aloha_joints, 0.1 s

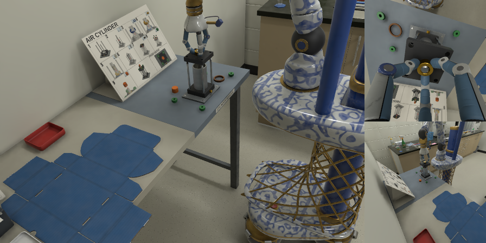R joints 6 13 30 108 -7 63 -49, 434 138 1014, -2 0 -100, 25 97 -1, 24, tips 0 -20 146, 18 9 146, -17 10 146. Torso joints 506. Base. Camera -215 1106 1580, 49 -62 -61, -82 -56 -10
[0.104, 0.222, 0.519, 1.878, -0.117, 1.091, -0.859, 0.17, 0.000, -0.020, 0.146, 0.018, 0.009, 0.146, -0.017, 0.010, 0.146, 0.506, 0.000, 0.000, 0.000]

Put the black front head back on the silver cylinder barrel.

[0.102, 0.227, 0.518, 1.885, -0.120, 1.078, -0.857, 0.06, 0.000, -0.007, 0.140, 0.002, -0.001, 0.137, -0.003, 0.001, 0.139, 0.506, 0.000, 0.000, 0.000]
